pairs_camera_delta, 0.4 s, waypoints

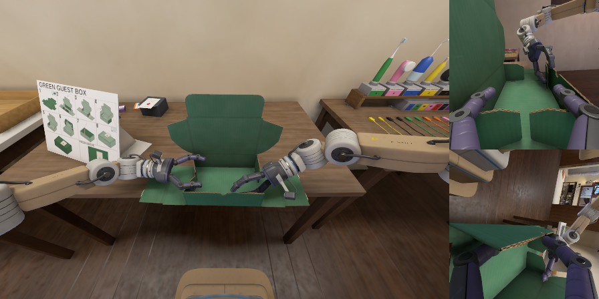R 49 135 468, -83 52 19, -49 -53 -70, 55, tips 0 -36 147, 0 35 147. L -84 72 506, 100 5 3, -1 70 -71, 90, tips 0 54 146, 0 -53 147. Base. Head 0 44. Camera 484, 0 -72 -70

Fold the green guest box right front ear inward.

R: position x=+58 y=-30 z=+31 rotation rx=-0.1 ry=+6.2 rz=+6.5 grip=-1 thumb thumb_x=+0 thumb_y=+0 thumb_z=-1 index index_x=+0 index_y=+0 index_z=+0 | L: position x=-1 y=+10 z=+6 rotation rx=-0.1 ry=+0.5 rz=-0.9 grip=+2 thumb thumb_x=+0 thumb_y=+2 thumb_z=+0 index index_x=+0 index_y=+0 index_z=+1 | base forward=+0 left=+0 turn_left=+0.0
